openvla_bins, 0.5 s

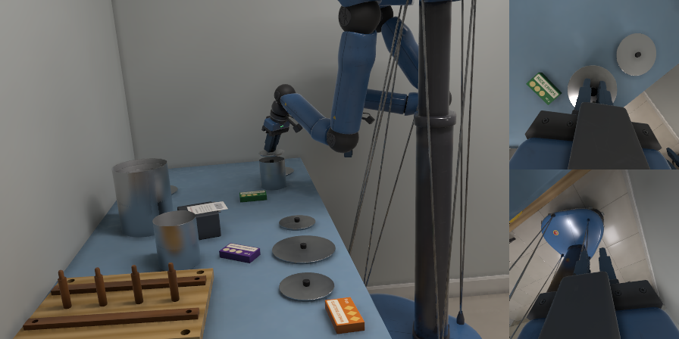R 363 -63 1918, 8 96 26, 28 -28 92, 21. L 59 -83 1869, -22 81 54, 73 -23 64, 16. Base. Camera 574, -8 -96 -27

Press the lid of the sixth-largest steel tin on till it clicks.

128 128 128 128 128 128 56 128 137 129 128 128 128 0 128 128 128
